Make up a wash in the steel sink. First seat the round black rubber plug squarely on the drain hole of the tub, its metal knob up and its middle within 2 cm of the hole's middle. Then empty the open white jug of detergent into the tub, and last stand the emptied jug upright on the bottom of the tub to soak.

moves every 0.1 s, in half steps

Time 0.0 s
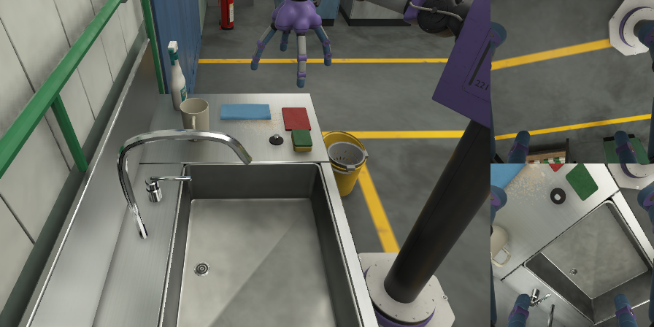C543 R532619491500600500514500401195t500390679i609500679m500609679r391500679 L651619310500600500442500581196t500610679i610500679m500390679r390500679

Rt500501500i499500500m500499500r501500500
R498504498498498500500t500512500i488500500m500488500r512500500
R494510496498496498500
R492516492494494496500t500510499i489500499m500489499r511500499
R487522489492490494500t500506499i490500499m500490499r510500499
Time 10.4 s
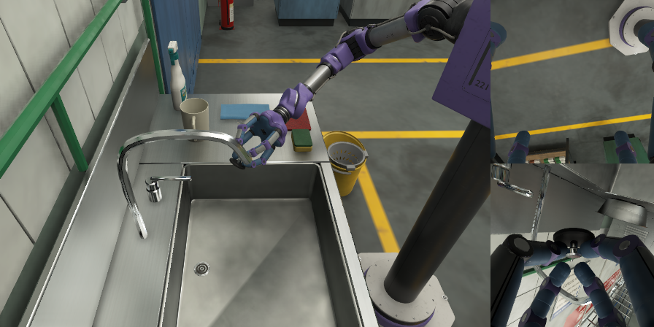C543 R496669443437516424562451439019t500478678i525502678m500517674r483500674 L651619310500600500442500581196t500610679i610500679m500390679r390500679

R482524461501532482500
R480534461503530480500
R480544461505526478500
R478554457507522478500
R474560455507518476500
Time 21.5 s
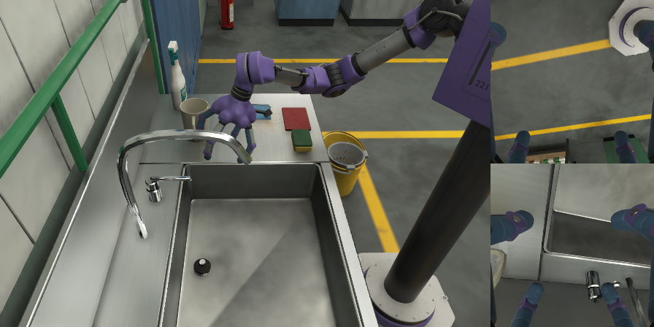C543 R479676468468594488455474415130t500425679i575500679m500575679r425500679 L651619310500600500442500581196t500610679i610500679m500390679r390500679

R446448587507512486500
R444454587507512486500
R444460591505512488500
R444464593505512488500
R449470595507512488500
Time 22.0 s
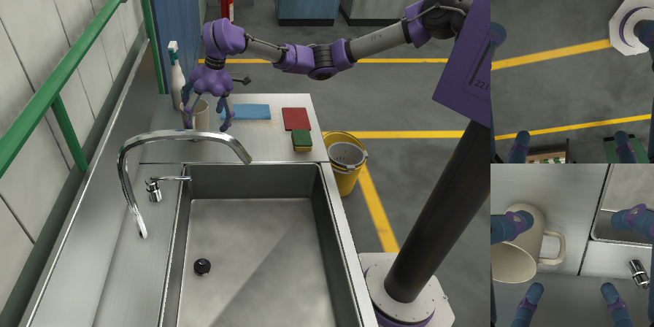C543 R465665492480598496443485419130t500425679i575500679m500575679r425500679 L651619310500600500442500581196t500610679i610500679m500390679r390500679

R451476595507512488500
R452482590505510488500
R458484584506510490500
R471488561506508494500
R482492537506504498500
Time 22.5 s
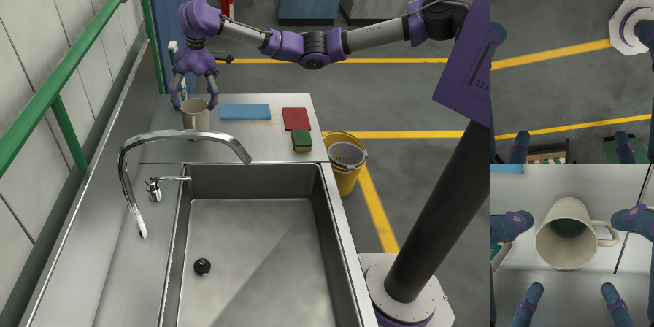C543 R455661512490600500436494423130t500425679i575500679m500575679r425500679 L651619310500600500442500581196t500610679i610500679m500390679r390500679

R491498516504502500500
hold
hold
hold
R500516500
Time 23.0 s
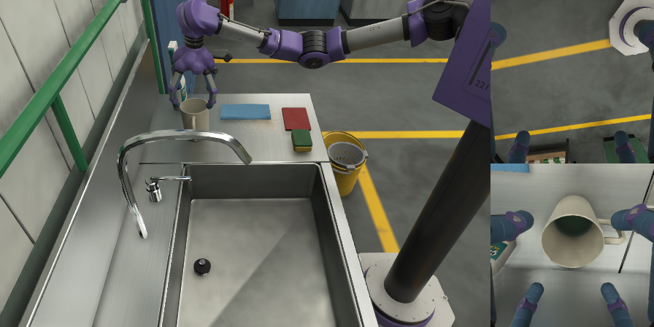C543 R454661513490599502435495424130t500425679i575500679m500575679r425500679 L651619310500600500442500581196t500610679i610500679m500390679r390500679

R498534502
R498556502
R500568502t500505500i495500500m500495500r505500500
R500570502
R500560502t500505500i495500500m500495500r505500500
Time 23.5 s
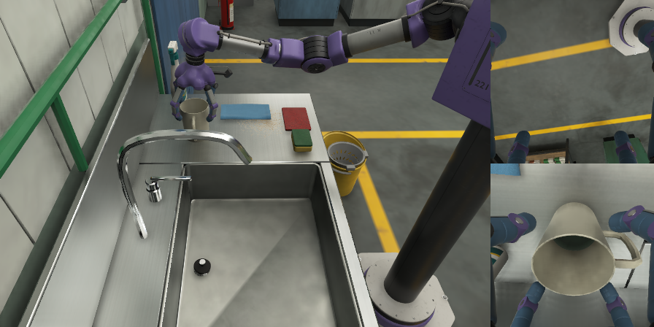C543 R454677514490600502435495424122t500429679i571500679m500571679r429500679 L651619310500600500442500581196t500610679i610500679m500390679r390500679

R500546500t500501500i499500500m500499500r501500500
R500532500t500504500i494500500m500494500r506500500
R500516500t500502500i497500500m500497500r503500500
Rt500503500i495500500m500495500r505500500
Rt500501500i501500500m500500499r500500499
R500500500i501500500m500501500r499500500
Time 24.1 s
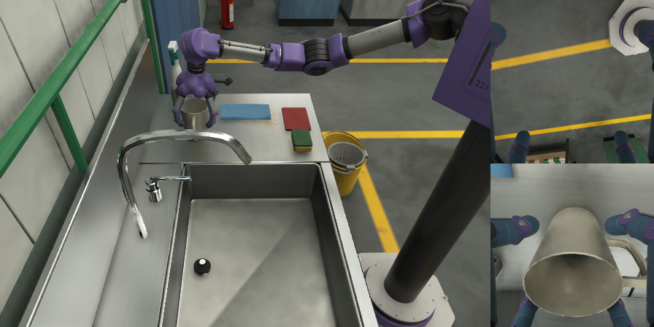C543 R454683514490599502435495424114t500433679i567500679m500567679r433500679 L651619310500600500442500581196t500610679i610500679m500390679r390500679

hold
Rt500512500i488500500m500488500r512500500
Ri488500500m500488500r512500500
Rt500512500i488500500m500488500r512500500
Rt500502500i498500500m500498500r502500500
Rt500505499i493500498m500492498r507500498
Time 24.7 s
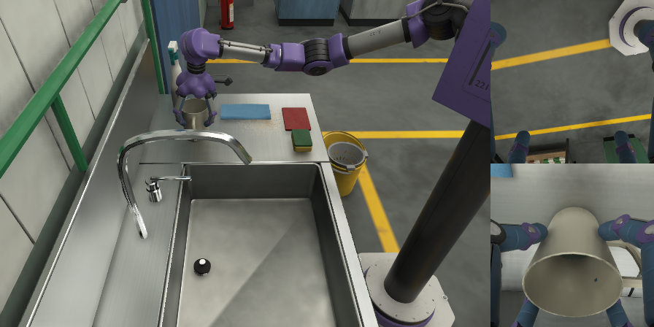C543 R454683514490599502435495424092t500445679i556500679m500557679r444500679 L651619310500600500442500581196t500610679i610500679m500390679r390500679

Rt500509497i485500496m500485496r514500496
R500500500t500513497i481500495m500480495r519500495
hold
Rt500511497
hold
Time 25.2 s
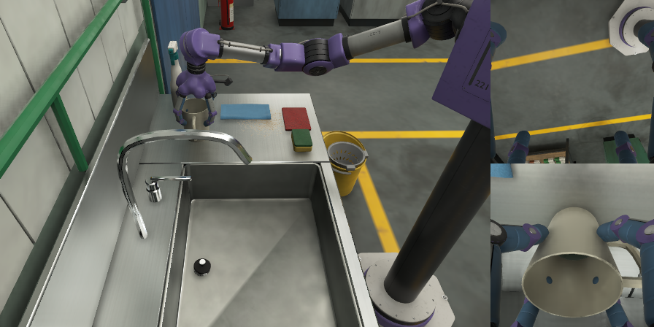C543 R454683514490599502435495424088t500447678i554500678m500555678r446500678 L651619310500600500442500581196t500610679i610500679m500390679r390500679

hold
R500484500
R502466496
R505446484498496500500
R510438465496492498500
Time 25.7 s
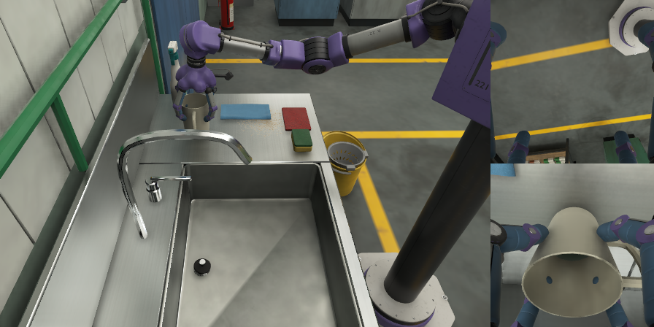C543 R455675512490599501437494423088t500447678i554500678m500555678r446500678 L651619310500600500442500581196t500610679i610500679m500390679r390500679

R517450439492488498500
R526468417488484497500
R534488408488482495500
R540498408490482494500
R544508408490484496500
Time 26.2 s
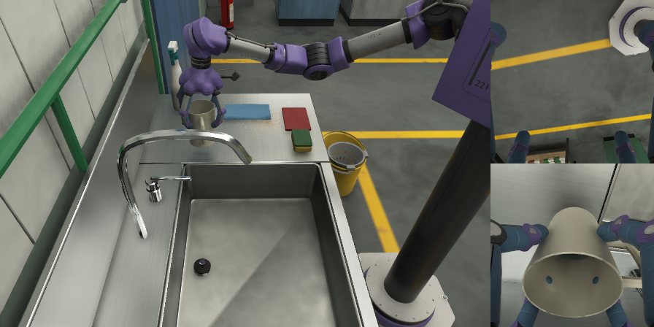C543 R463670489493599491448488415088t500447678i554500678m500555678r446500678 L651619310500600500442500581196t500610679i610500679m500390679r390500679

R546512410488486497500
R546516410488488495500
R548518412490488494500
R550524413490488494500
R550528415490490494500
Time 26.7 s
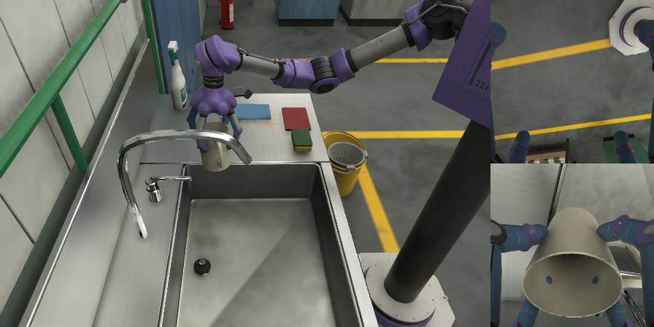C543 R476675466498598481457482411088t500447678i554500678m500555678r447500678 L651619310500600500442500581196t500610679i610500679m500390679r390500679

R550530417490490494500
R552530417490490496500
R552530419490490496500
R550530419490490494500
R550532419490492494500
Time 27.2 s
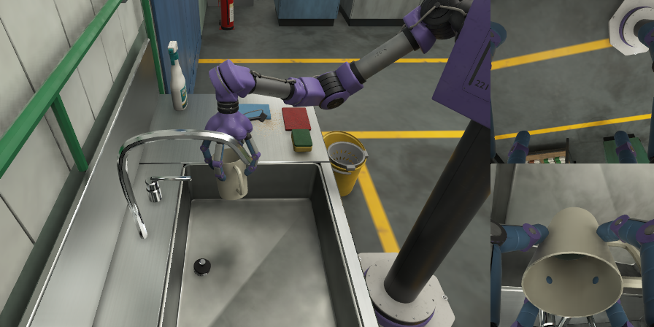C543 R489684444503596473465476410088t500447678i554500678m500555678r447500678 L651619310500600500442500581196t500610679i610500679m500390679r390500679

R552536421492492496500
R554538423492492496500
R554538423490492496500
R552538423490492494500
R554540423492492494500
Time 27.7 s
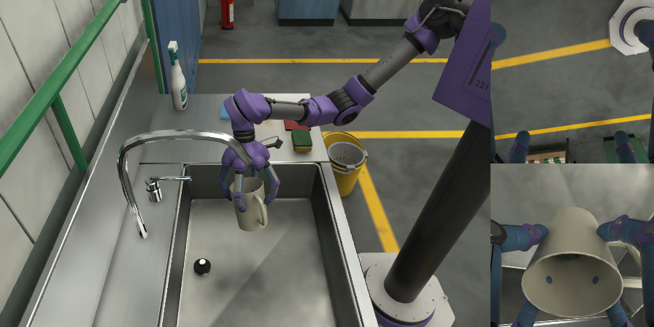C543 R503694423509594466470470409088t500447678i554500678m500555678r446499678 L651619310500600500442500581196t500610679i610500679m500390679r390500679

R552538423492494496500
R553538427492494496500
R547534436492494496500
R537526446494494498500
R526516463
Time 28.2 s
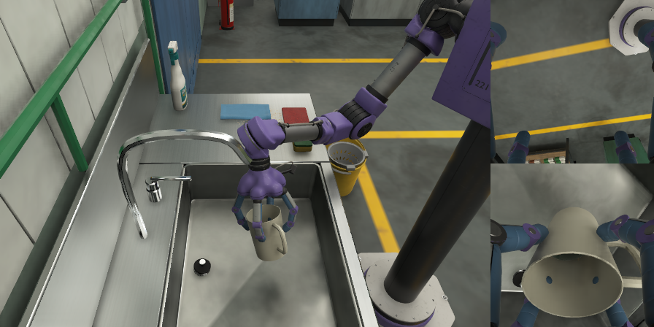C543 R515703406513592462474466410088t500447678i554500678m500555678r446499678 L651620310500600500442500581196t500610679i610500679m500390679r390500679

R517510477496498500500
R508504490
hold
R500498500500500498500
hold
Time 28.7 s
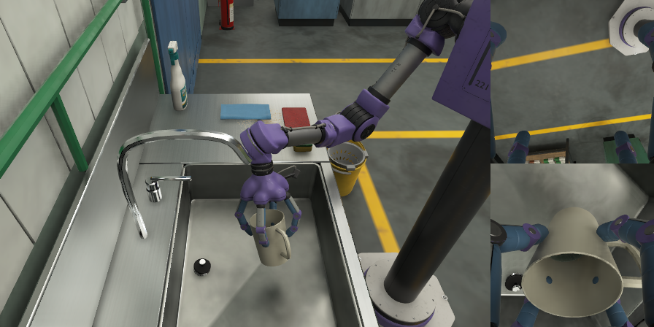C543 R517704404513591461475465410088t500447678i554500678m500555678r446499678 L651619310500600500442500581196t500610679i610500679m500390679r390500679

hold
R502498498496500498500
R504498494490502494500
R505498488484504491500
R507498484479504487500
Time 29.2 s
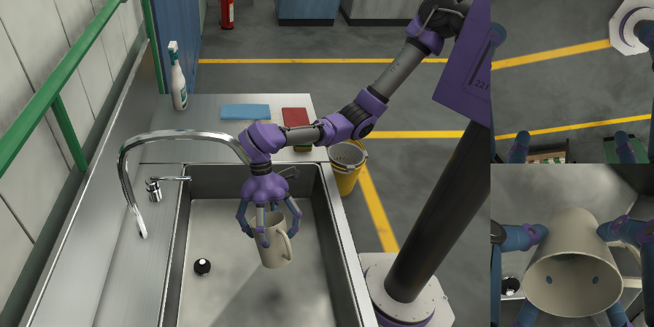C543 R518704401517587453471459413088t500447678i554500678m500554678r446499678 L651619310500600500442500581196t500610679i610500679m500390679r390500679

R511498479473504485500
R511498477469506483500
R511498477469506481500
R511498477469506481500
R511498479469506483500
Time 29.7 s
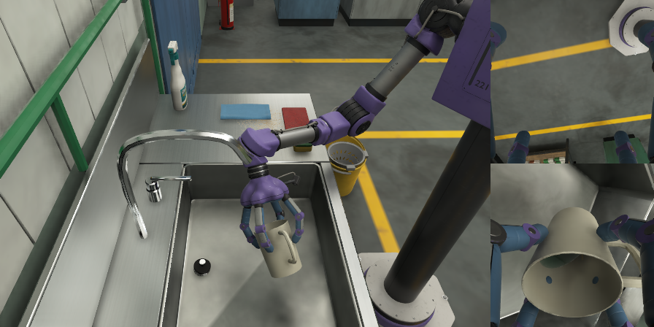C543 R521703394526568432460444428088t500447678i554499678m500554678r446499678 L651620310500600500442500581196t500610679i610500679m500390679r390500679

R509500484473506485500
R507498486475504487500
R507500486477504489500
R507500488478504491500
R508502490479504489500
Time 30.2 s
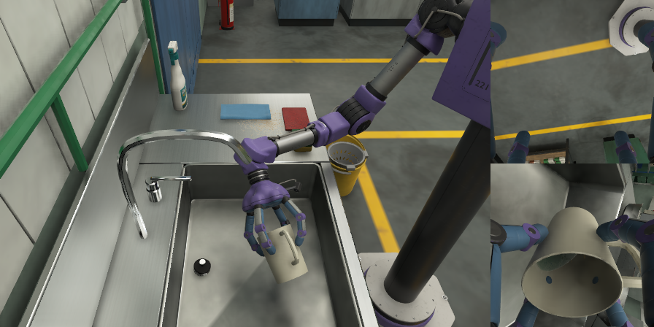C543 R523703390530550418451435442088t500447678i554499678m500554678r446499678 L651619310500600500442500581196t500610679i610500679m500390679r390500679

R506500490479504489500i483502496r516502496
R506500490479504489500
R508502490478504491500
R508502490478504491500
R508502490479504489500
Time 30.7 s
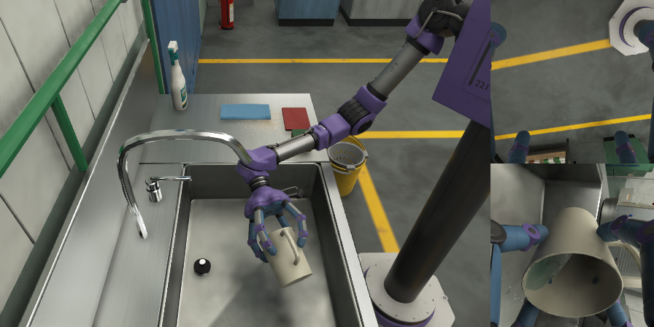C543 R525702387530531410443430457088t500447678i554500678m500554678r446499678 L651619310500600500442500581196t500610679i610500679m500390679r390500679

R505502488479504489500
R508504490478504491500
R508504490478504491500
R506504492480504491500
R506504492480504491500
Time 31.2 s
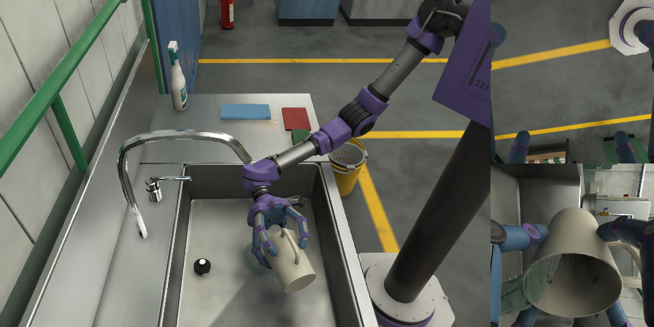C543 R527703384529510405436428473088t500447678i554500678m500554678r446499678 L651619310500600500442500581196t500610679i610500679m500390679r390500679

R506504492478504491500
R508506492478504491500
R508506492480504491500
R508506492480504493500
R506506492478504493500
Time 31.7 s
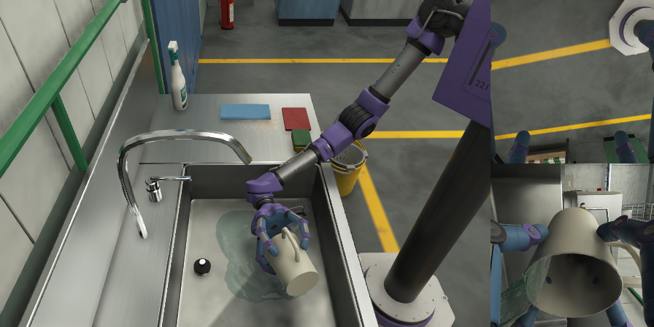C543 R528704382526489404430430489088t500447678i554500678m500554678r446499678 L651619310500600500442500581196t500610679i610500679m500390679r390500679

R506506492480504491500i483501495m501483495
R508506492480504491500
R508504492482504493500
R506504494486502495500
R504502496492500496500
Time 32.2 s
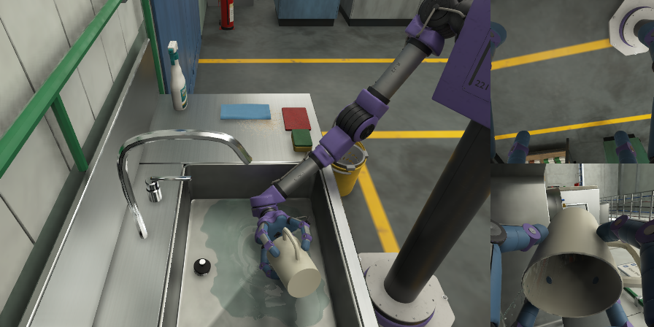C543 R530704380522472406425434503088t500447678i554500678m500555678r446500678 L651619310500600500442500581196t500610679i610500679m500390679r390500679

hold
hold
R498500500500500500500
hold
R500500500
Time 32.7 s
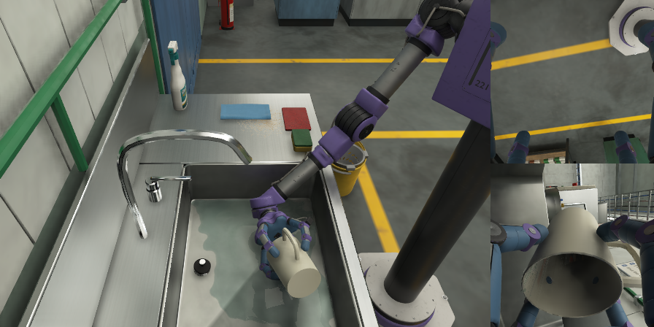C543 R530704380521471407425434503088t500447678i554500678m500555678r446500678 L651620310500600500442500581196t500610679i610500679m500390679r390500679

R502500500504500502500
R500502502508500504500
R500502502516498507500
R500502504527498511500
R500502504533498512500
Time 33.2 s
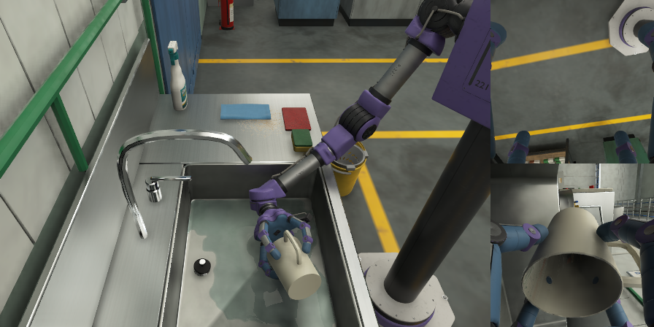C543 R530706380524488404429430491088t500447678i554500678m500555678r446500678 L651620310500600500442500581196t500610679i610500679m500390679r390500679

R500504506535498514500
R500502504535498514500
R500502504535498514500
R500502502535496514500
R500504502535496514500
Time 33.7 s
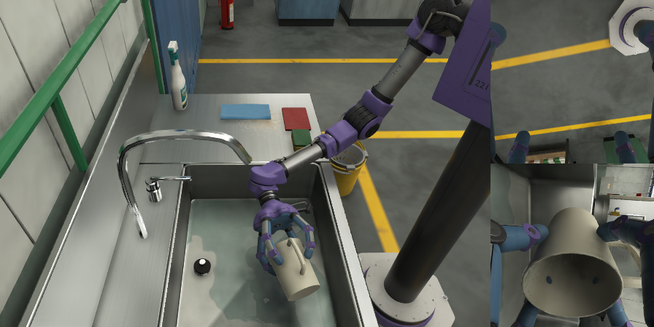C543 R530708381526522406439428466088t500447678i554500678m500555678r446500678 L651619310500600500442500581196t500610679i610500679m500390679r390500679

R502502502535496516500
R502504502535496516500
R502504502535496514500
R502504502537498514500
R502502502537498514500
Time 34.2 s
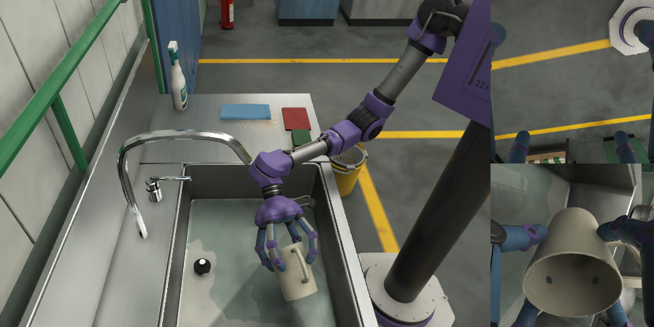C543 R531710383523555419450435442088t500447678i554500678m500555678r446500678 L651619310500600500442500581196t500610679i610500679m500390679r390500679

R502502500535496514500
R502504500535496514500
R500504500537496514500
R500504504537496514500
R500504508537496516500
